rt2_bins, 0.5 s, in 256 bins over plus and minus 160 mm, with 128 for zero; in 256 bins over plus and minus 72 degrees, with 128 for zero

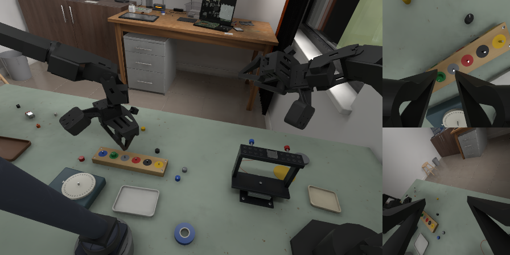R 341 -229 249, 48 71 -51, 54 -70 -47, 66. L 236 72 58, 1 -1 -100, -60 -80 0, 28. Camera -152 -152 467, 78 8 -62, 17 -98 9

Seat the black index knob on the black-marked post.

0 161 86 129 127 135 116 0 162 73 123 128 129 106 146
